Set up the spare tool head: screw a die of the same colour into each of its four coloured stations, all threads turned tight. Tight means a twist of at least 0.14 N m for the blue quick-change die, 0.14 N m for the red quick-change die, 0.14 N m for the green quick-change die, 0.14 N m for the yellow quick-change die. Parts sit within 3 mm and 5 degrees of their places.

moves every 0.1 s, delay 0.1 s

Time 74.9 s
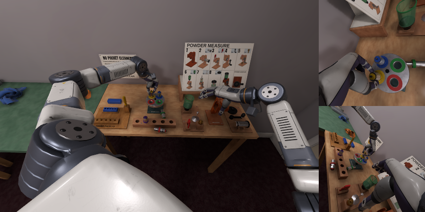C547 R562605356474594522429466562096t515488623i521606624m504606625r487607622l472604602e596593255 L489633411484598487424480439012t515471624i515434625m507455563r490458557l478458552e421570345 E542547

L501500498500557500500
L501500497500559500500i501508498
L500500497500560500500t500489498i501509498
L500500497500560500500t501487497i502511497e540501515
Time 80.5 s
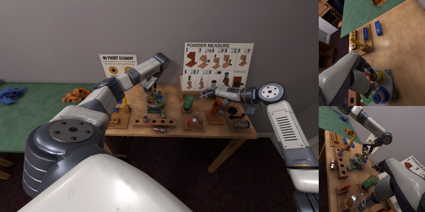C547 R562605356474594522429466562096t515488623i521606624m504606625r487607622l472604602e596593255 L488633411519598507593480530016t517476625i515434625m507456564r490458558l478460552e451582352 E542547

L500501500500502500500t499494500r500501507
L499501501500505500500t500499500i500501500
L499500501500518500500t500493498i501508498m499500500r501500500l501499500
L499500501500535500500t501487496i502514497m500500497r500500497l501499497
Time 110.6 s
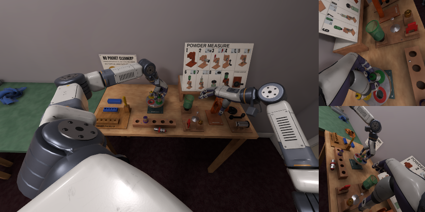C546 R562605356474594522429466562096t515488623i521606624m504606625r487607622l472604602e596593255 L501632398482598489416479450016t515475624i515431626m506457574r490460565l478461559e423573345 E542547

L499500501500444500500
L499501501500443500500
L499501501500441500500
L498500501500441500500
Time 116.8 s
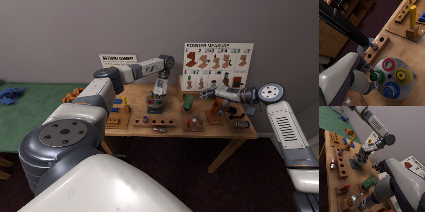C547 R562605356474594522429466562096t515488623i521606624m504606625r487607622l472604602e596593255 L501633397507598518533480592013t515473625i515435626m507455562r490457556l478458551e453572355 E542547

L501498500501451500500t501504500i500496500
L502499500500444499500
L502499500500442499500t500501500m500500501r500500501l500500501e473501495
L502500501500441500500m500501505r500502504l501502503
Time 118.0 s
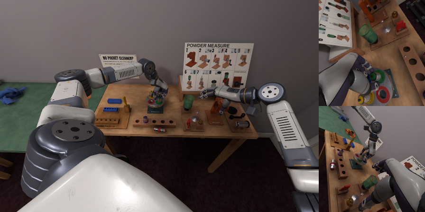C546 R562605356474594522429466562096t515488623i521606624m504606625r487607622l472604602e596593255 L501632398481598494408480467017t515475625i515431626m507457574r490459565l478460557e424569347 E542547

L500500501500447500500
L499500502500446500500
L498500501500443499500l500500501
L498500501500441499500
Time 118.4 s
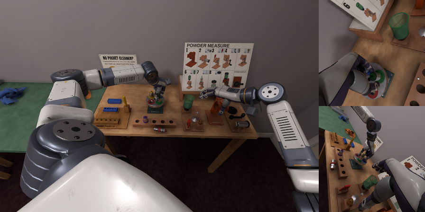C546 R562605356474594522429466562096t515488623i521606624m504606625r487607622l472604602e596593255 L501632398490598482453479414017t515475625i515431626m507457574r490459566l479460559e422569346 E542547

L498500501500440500500
L499500501500440500500i500501499
L499500500500441500500
L499501499500440500500
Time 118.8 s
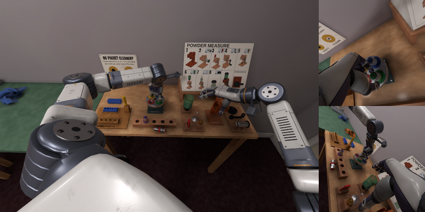C547 R562605356474594522429466562096t515488623i521606624m504606625r487607622l472604602e596593255 L501632398507598481529480406016t515475625i515431625m507457574r490459566l478461559e428573348 E542547

L499501498499440501500e534514508
L499501498499440500500
L499501498499444500500
L500502498499449500500
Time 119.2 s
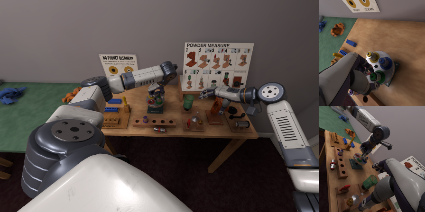C547 R562605356474594522429466562096t515488623i521606624m504606625r487607622l472604602e596592255 L501632398519598492588479457016t515475625i515432625m507457574r490459566l478461559e440579351 E542547

L500502498499462501500e521506502
L500501499499480501500
hold
L500500500500499500500
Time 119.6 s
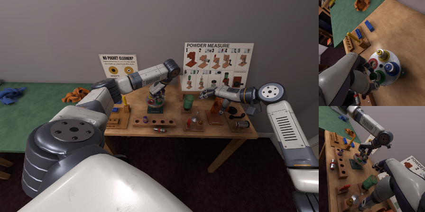C547 R562605356474594522429466562096t515488623i521606624m504606625r487607622l472604602e596592255 L501633398520598499598480499016t515475625i515432625m507457574r490459566l478461559e448582351 E542547

hold
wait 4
L501500500
hold
hold
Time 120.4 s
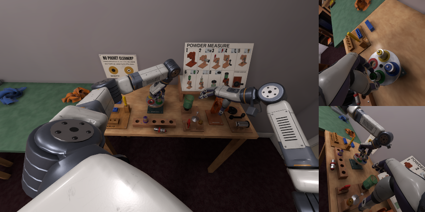C547 R562605356474594522429466562096t515488623i521606624m504606625r487607622l472604602e596593255 L501633398520598500598480499016t515475625i515432625m507457574r490459566l478461559e449583351 E542547

hold
L500500500500501500500t500493500i500503501
hold
L500500500500501500500i500504500
L500500500500504500500t500497499i500504499
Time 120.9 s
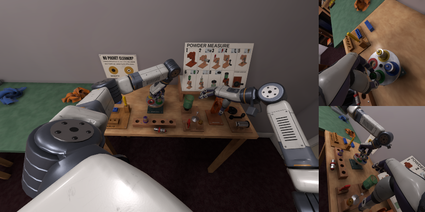C546 R562605356474594522429466562096t515488623i521606624m504606625r487607622l472604602e596593255 L501633398520598499598480498012t515471625i515433626m507457574r490459566l478461559e449583351 E542547

L500500500500519500500t500490497i501510497m500500498r500500498l500500499
L500500501500535500500t501484495i502516495m500500497r500500497l501500497
L501500502500549500500t501482494i503518494m500500497
L501500502500556500500i503518494m500500497r500500497
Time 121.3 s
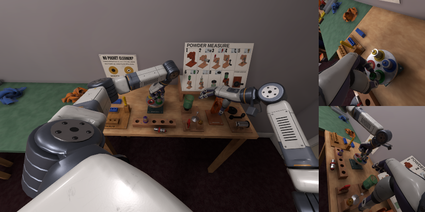C547 R562605356474594522429466562096t515488623i521606624m504606625r487607622l472604602e596593255 L501633398519598493592480467010t516470625i515434625m507457572r490459564l479460557e445581351 E542547

L501500502500558499500m500500497r500500497l500500498e466483495
L502500501500559499500m500500497l500500498
L503499501500559500500m500500497r500500497l500499498
L503499500500559500500
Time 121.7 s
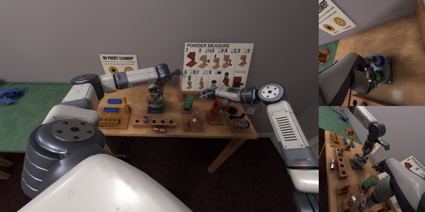C547 R562605356474594522429466562096t515488623i521606624m504606625r487607622l472604602e596593255 L501633398508598482541480411010t515470624i515434625m507457569r490460561l479460555e433576349 E542547

L503499500500559500500m500500497r500499497l500499498
L503499499500559499500
L503499499500557499500m500500497r500499498l500499498
L503499499500555499500
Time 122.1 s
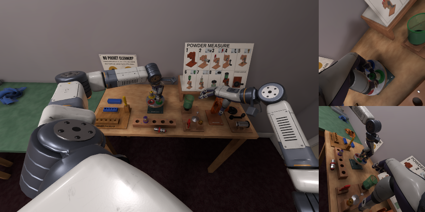C547 R562605356474594522429466562096t515488623i521606624m504606625r487607622l472604602e596593255 L501633398492598481464479409010t515470624i515434625m507456565r490459558l479459553e424571346 E542547

L503499498500554500500i503518495m500499498r499499498l500499498
L503499498500552500500
L502499498500552500500e509501505
L502499497500553500500
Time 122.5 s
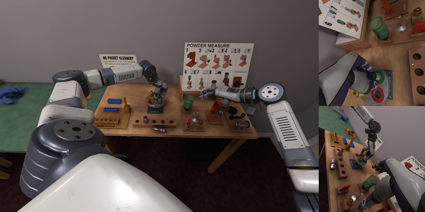C547 R562605356474594522429466562096t515488623i521606624m504606625r487607622l472604602e596593255 L502633398481598491413479456011t514471624i515435625m507456563r490458556l478458551e422570346 E542547

L501499497500554500500
L501500497500557500500
L500500497500559500500
L500500497500560500500
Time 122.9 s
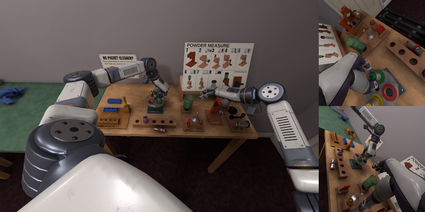C547 R562605356474594522429466562096t515488623i521606624m504606625r487607622l472604602e596592255 L502633398481598506406480526011t515471624i516435625m507455563r490458556l478458551e429572349 E542547

L499500497499560501500
L499499497500560502500e536499511
L498499497500560502500
L498499498500560501500
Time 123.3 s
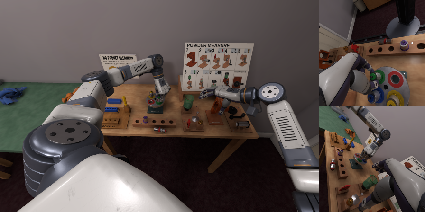C547 R562605356474594522429466562096t515488623i521606624m504606625r487607622l472604602e596593255 L502633397492598518455480587011t516471625i516436625m507455563r490458556l478458551e442574353 E542547

L498499499500557501500
L498499499500551501500i502515495r500499500
L498499500500540502500
L499499500500523502500
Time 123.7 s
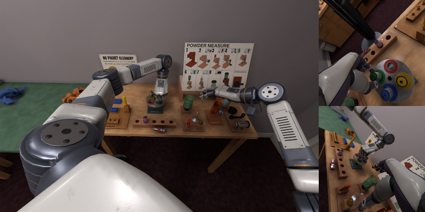C547 R562605356474594522429466562096t515488623i521606624m504606625r487607622l472604602e596593255 L502633397507598519524480595011t516471625i516435625m507455563r490458556l478458551e452573355 E542547

hold
hold
hold
Lt500488497i501510497
L500499499501496500500t500498500i500502500
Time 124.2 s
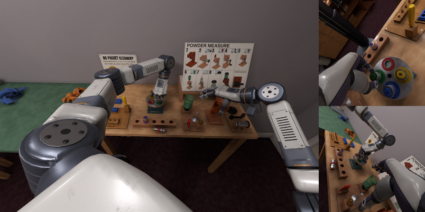C547 R562605356474594522429466562096t515488623i521606624m504606625r487607622l472604602e596593255 L502633397508598518537481591011t516471624i516435625m507455563r490457556l478458551e454573355 E542547

L500498499501481500500t500502500i500498500e494498500
L501498499501464500500t500503500i500497500
L501498500500451500500
L501499500500444500500
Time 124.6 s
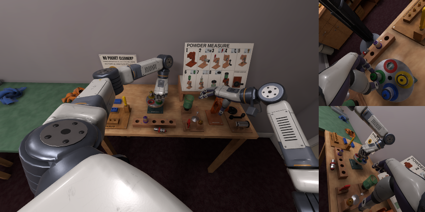C547 R562605356474594522429466562096t515488623i521606624m504606625r487607622l472604602e596593255 L502633397503598520515480597015t516474625i516433625m507455563r490457556l478458551e452573355 E542547

L500500501500441500500
L501500501500440500500m500500502r500501501l500501501e467499492
L501500501500440499500r500501502
L501500501500440499500m500501505l501501504
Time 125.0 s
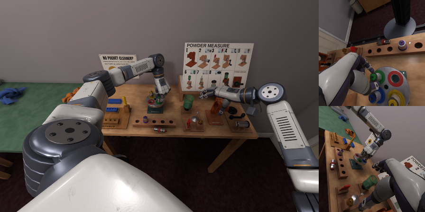C547 R562605356474594522429466562096t515488623i521606624m504606625r487607622l472604602e596593255 L502633397487598516442479579016t516475625i516432625m507456563r490457556l478458551e442574353 E542547

L500500501500439499500t499500500m500501505r500500502l501501504
L500500502500440500500r500500502
L500500502500442500500m500500504l501502503
L500500502500444499500r500500502l501501503e478487492
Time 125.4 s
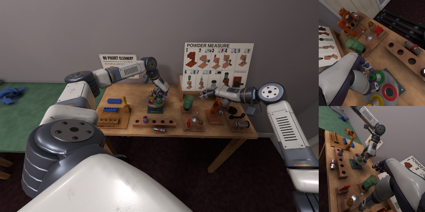C547 R562605356474594522429466562096t515488623i521606624m504606625r487607622l472604602e596593255 L501633397479598502403479511016t516475625i516432625m507457569r490458559l478460555e429572348 E542547

L500500502501446499500l500501504
L499500501500447500500m499500502r500500502
L500500501500446500500m499500502r500500502l500500502e496504497
L499500501500444500500
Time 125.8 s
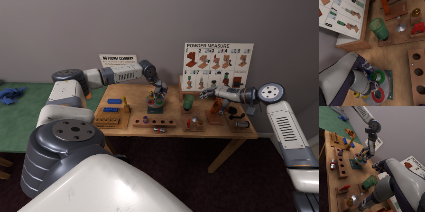C546 R562605356474594522429466562096t515488623i521606624m504606625r487607622l472604602e596593255 L502633398483598488421479442016t515475625i516432625m507457572r490458561l478461559e422569346 E542547

L499500501500442500500m500500502r500500502
L498499501500441500500r500500502
L498500501500440500500i499501500
L498501500500440500500r500501501
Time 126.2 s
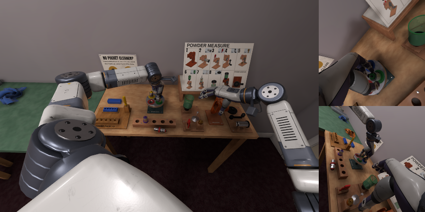C547 R562605356474594522429466562096t515488623i521606624m504606625r487607622l472604602e596592255 L501632398497598480485479403016t515475625i516431625m506457574r490458564l478461559e424572346 E542547

L498502500500439500500r500501501e530514509
L498502499500439501500
L499502499500442501500r500501501
L500501498499449500500e530512505
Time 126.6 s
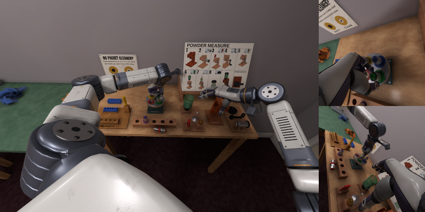C547 R562605356474594522429466562096t515488623i521606624m504606625r487607622l472604602e596592255 L501633398513598484560480423016t515475625i515431626m506457574r490459565l479461559e435577349 E542547

L499501498499461500500
L499500499499479501500
hold
hold
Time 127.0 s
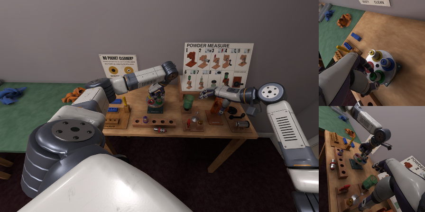C547 R562605356474594522429466562096t515488623i521606624m504606625r487607622l472604602e596593255 L501633398519598493592480465016t515475625i515432626m506457574r490460566l479461559e444581351 E542547

hold
L500500500500501500500t500494500i501506500
hold
L500500500500502500500t500494500i500503500
L501501500500505500500t500493498i500508498
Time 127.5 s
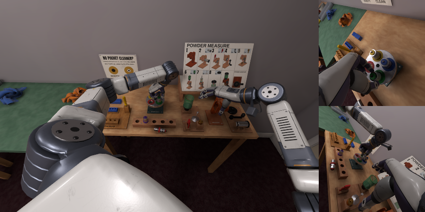C547 R562605356474594522429466562096t515488623i521606624m504606625r487607622l472604602e596593255 L501633398518598492592480465012t515472625i515433626m506457574r490460566l479461559e444581351 E542547

L501501501500520500500t502480493i503521493m500500497r500499498l500500498
L501501501500536500500t503469487i506532486r500500497l501500497
L501500501500546499500t503466485i507535483m500500497
L502500501500549499500i507535483m500500497r500500497l501499497
